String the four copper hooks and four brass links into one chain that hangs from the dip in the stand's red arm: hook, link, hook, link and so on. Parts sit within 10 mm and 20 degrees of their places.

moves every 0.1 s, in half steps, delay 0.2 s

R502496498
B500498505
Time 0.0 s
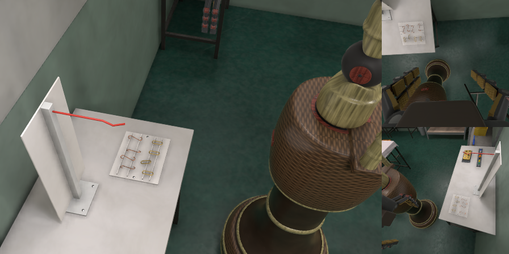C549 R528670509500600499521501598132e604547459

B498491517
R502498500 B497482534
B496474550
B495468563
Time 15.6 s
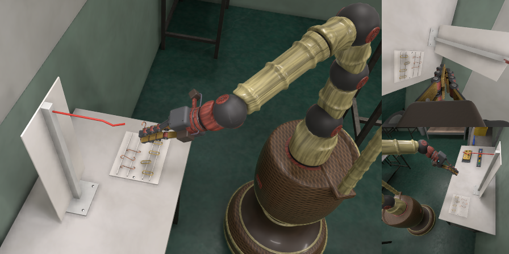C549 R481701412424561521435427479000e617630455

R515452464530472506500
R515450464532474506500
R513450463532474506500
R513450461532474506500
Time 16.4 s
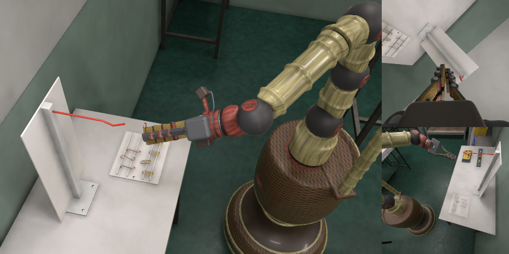C549 R485684397414548515456442432000e622629455

R470480498527480507500
R467486504525482507500
R473490507517488506500
R481492508511492505500
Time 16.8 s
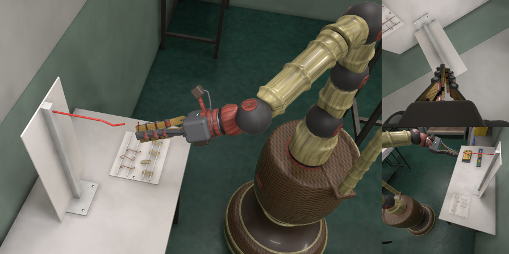C549 R480678394409541510472458414000e622629455

hold
hold
hold
R502496502
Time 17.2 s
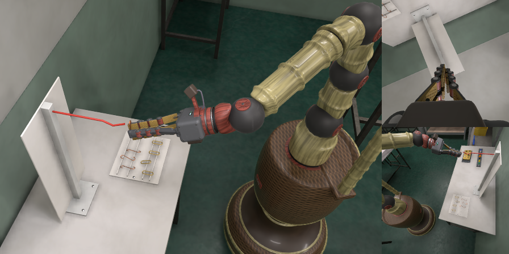C549 R476677395408537509477464410000e620629454

hold
hold
hold
R501496504
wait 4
R500498504
R495500505
R491504505
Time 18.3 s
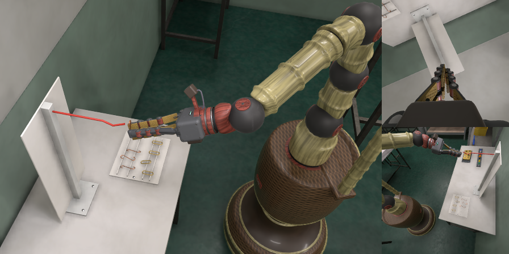C549 R476677395408537509477464410000e620629454

R491504505
R493502505
R493500505500500500500
R493502505
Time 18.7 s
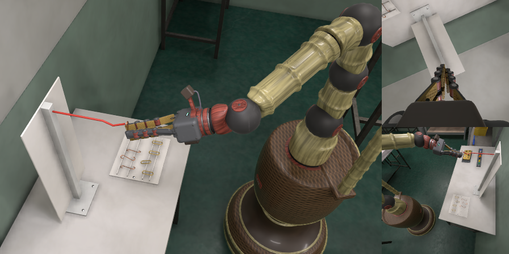C549 R474679395408537509477464410000e619630454

R491502505
R491502505
R491502505
R491502505
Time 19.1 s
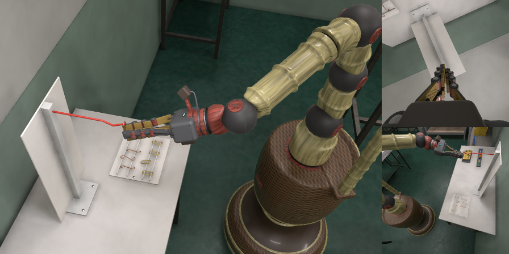C549 R472679396408537509477464410000e618630453

R491502505
R491500505
R493500505
R493500505
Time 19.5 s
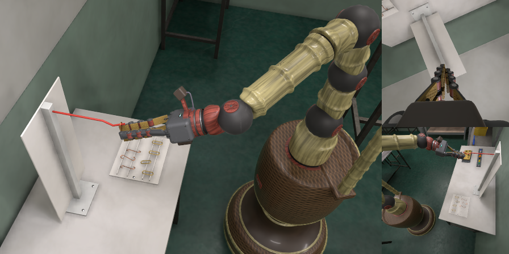C549 R470681396408538509477464410000e616630452

R491500505
R491500505
R491502505
R493502505
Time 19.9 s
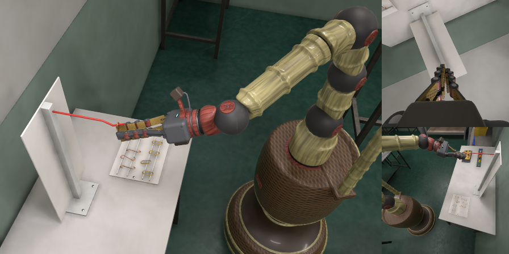C549 R468681397408537509477464410000e615631452

R491502505
R492500503
R492502503
R493502505
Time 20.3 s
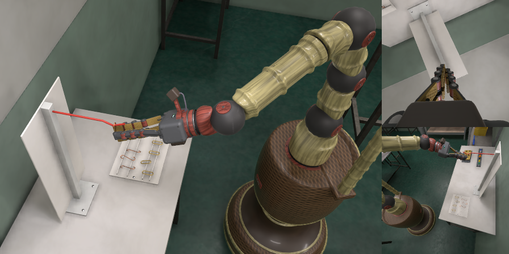C549 R466682397408537509477464410000e614631451

R495500505
R497500506
R502496502
hold
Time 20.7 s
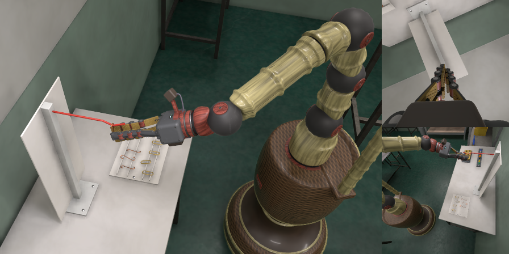C549 R465683397408537509477464410000e612631450

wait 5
R500498504
R498500504
R498502504
R502496502
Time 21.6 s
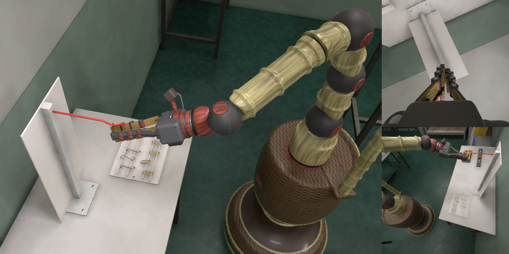C549 R465683397408537509477464410000e612631450

hold
hold
hold
hold
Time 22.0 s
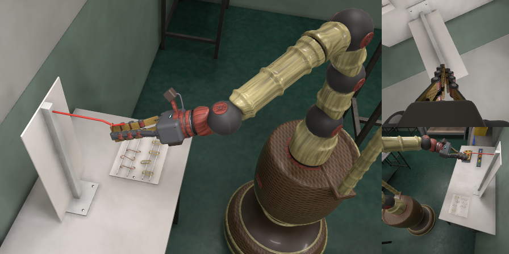C549 R465683397408537509477464410000e612631450

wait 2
R500498504
R498500504
R498502504
R502496502
R500496502
hold
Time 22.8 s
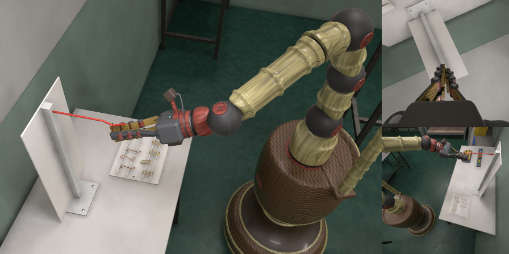C549 R464683397407537509477464410000e612632450

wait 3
R501498504
R503500504
hold
R506500503
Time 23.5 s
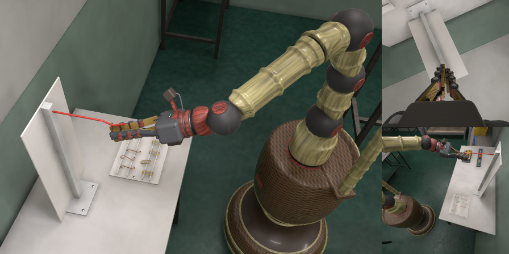C549 R464683397408537509477464410000e612632450

hold
hold
hold
R502498502500500500510
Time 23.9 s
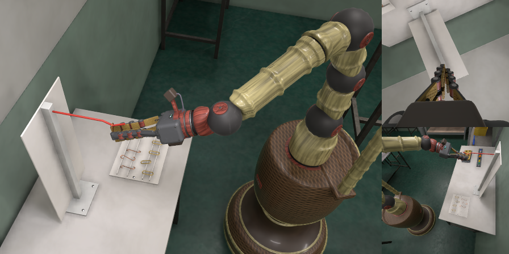C549 R465683397408537509477464410000e612631450

R502498502500500500504
hold
hold
hold
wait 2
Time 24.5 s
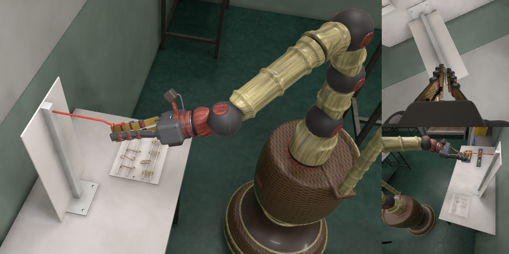C549 R465684397408537509477464410010e612632450

hold
hold
R510494501
R522494501
R536494502498502500500
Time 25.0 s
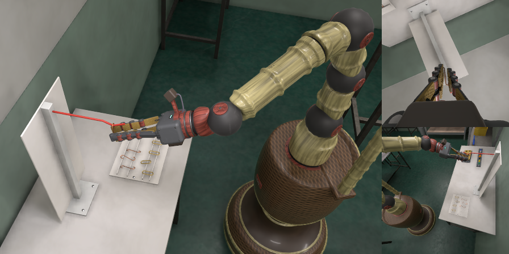C549 R465683397408537509477464410010e612631450

R542498505496504500511
R535506514488510501500
R525520525482518502500
R514532534476524501500
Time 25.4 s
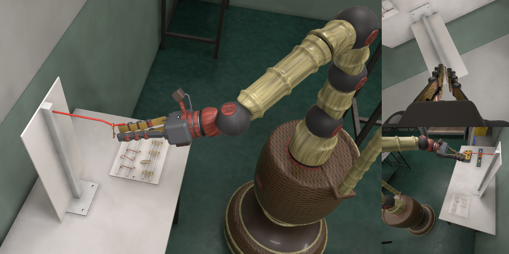C549 R471683397408537509476463410010e616631452

R510536537472526501500
R507540541470528500500
R507538541470528500500
R507538541472530501500
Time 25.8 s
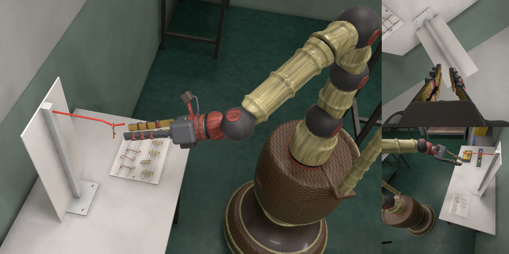C549 R474689403409539517464449422021e617631453

R507538541472530501500
R507538541472528501500
R507540541470528500500
R507538541470528500500
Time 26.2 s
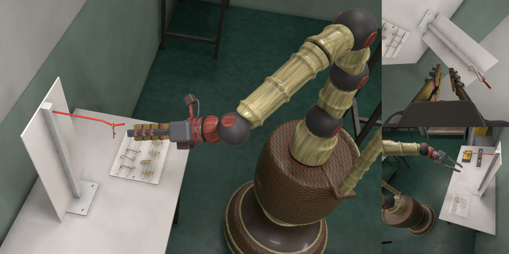C549 R475697411413542527451435442021e615632451

R507538541470528500500
R507540541472528501500
R509540541472530501500
R509538539472530501500
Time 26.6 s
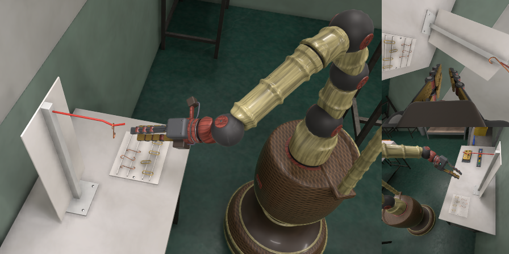C549 R476705417418547533443426464021e613633451

R507538539469528502500
R507540541469528502500
R509540541470528500500
R507538541472528501500
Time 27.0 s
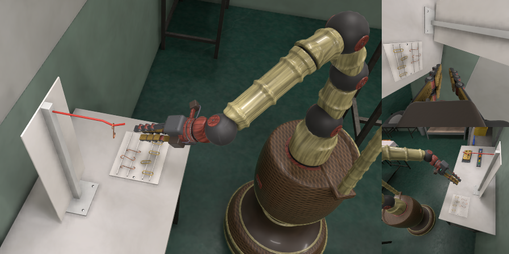C549 R478714426426555539439421496021e611634451

R507538539472528501500
R507540539472528501500
R509538539470528500500
R509538541470530500500
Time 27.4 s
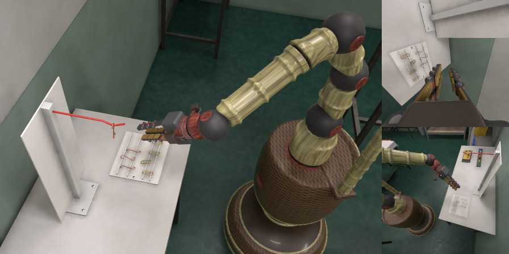C549 R479723434433562541442422524021e609635452

R507538539470528500500
R507540539472528501500
R507540539472528501500
R509538539470528500500
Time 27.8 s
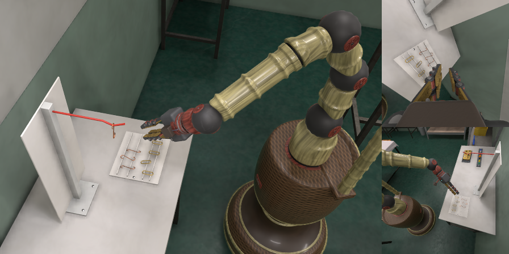C549 R480732441441570540450430550021e607636454

R509538539470528500500
R507538539469528502500
R507540539471528503500
R507538539472528501500
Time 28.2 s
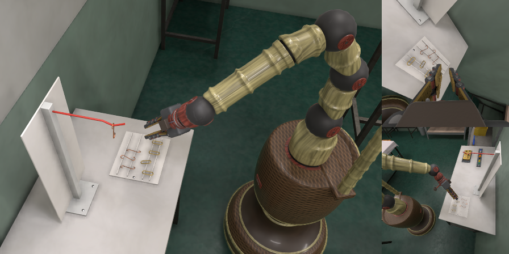C549 R481740449448578535463442572021e605636456

R507538539472528501500
R508538537470528500500
R510540537470528500500
R508540535472528501500
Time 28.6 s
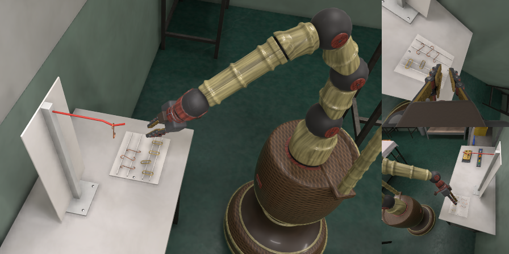C549 R482749456454584529479458588021e603637459

R506540531472528501500
R505540525472526501500
R504540517473526503500
R503542510476524501500
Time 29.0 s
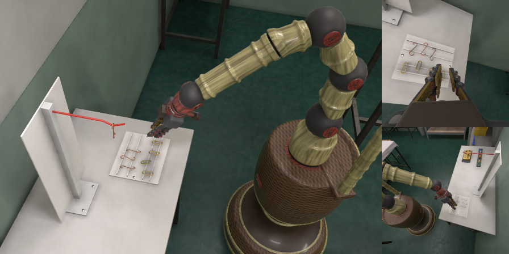C549 R484758463458589520498477597021e600638462

R503540504478522501500
R502530502482516500500
R502518500488510501500
hold
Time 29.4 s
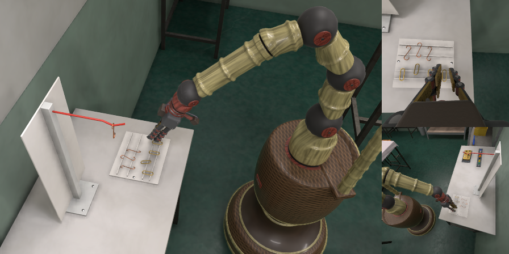C549 R484766465460591511515494599021e596640464

hold
hold
hold
R502498500
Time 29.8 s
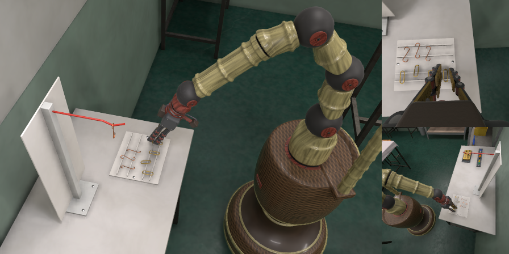C549 R484769465460591508520500598021e594641465

hold
R502500500
R502502500
R502508500
R504514502500502502500
R504518502
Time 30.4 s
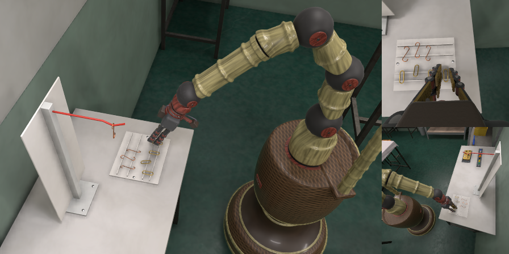C549 R484770465460591508520500598021e594641464

R502518500
R500514500
R502510500
R502504502
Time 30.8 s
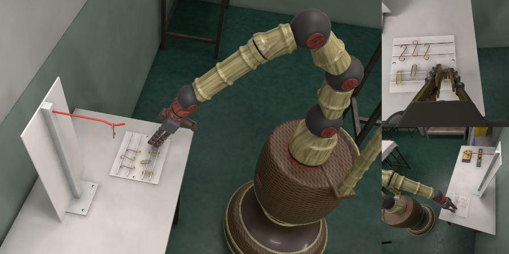C549 R484774465460591509521500598021e592642464

hold
hold
hold
R502502502500500500489
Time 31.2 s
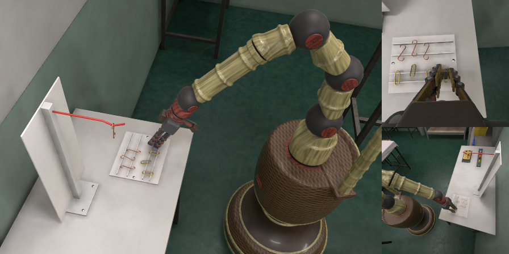C549 R484775465460591508521500598021e592643464

hold
hold
hold
hold
hold
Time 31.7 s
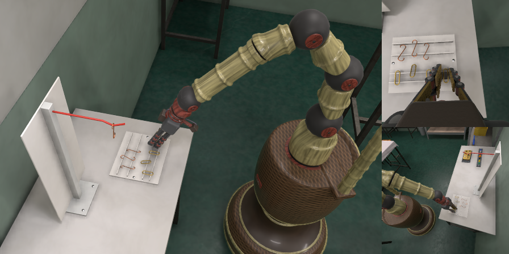C549 R484775465460591508521500598021e591643464

hold
hold
R504500502500500498494
hold
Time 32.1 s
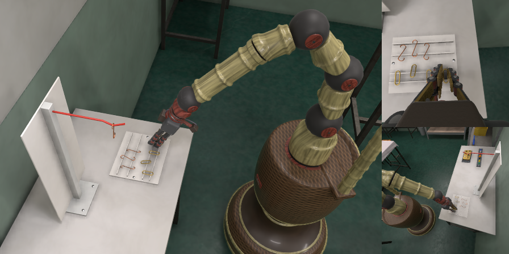C549 R484775465459591508521500598014e591643464

R502496502
R504486502
R502472500
R500454496496502500500
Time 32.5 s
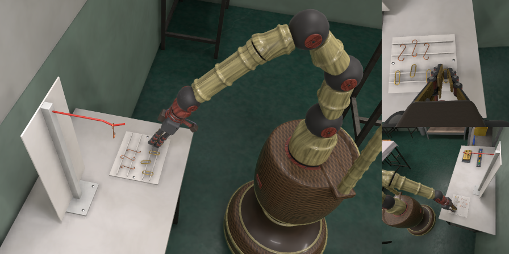C549 R484775465460591508521500598014e591643464

R497446492493508495500
R494444485485512490500
R491448477480516485500
R490446471476520483500
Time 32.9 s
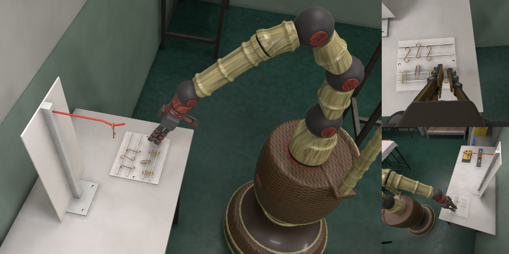C549 R484769465461592507522501598014e595640465

R488444468474524483500
R488444466472524482500
R488444466470524482500
R488444466470524480500
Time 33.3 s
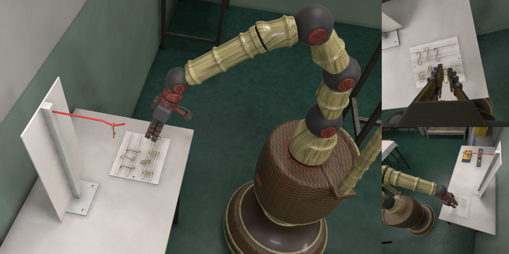C549 R482757459472596497536513592014e593639465

R488444466470524480500
R488444466472524482500
R488444466472524482500
R490444467470524482500
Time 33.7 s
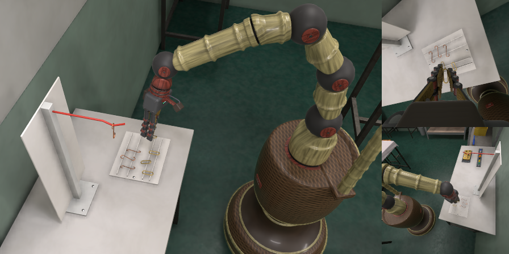C549 R479746451483597482553525581014e589640466

R488444466470524482500
R488446466472524482500
R488444466472524480500
R488444466472524480500
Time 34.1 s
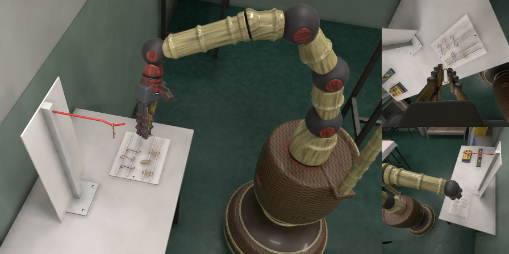C549 R476736444490593465569532565014e584641468

R488444466470524482500
R488444466470522482500
R488444466470524482500
R488444466472524482500
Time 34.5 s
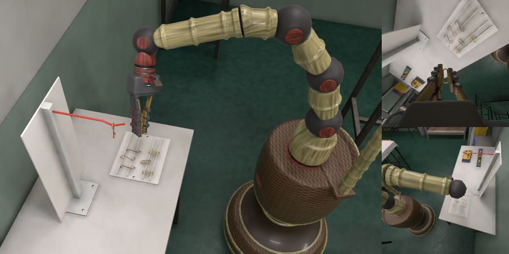C549 R473725437495586449583532546014e580643469

R488444464472524482500
R488442464472524482500
R486444464472524482500
R488444466472524482500
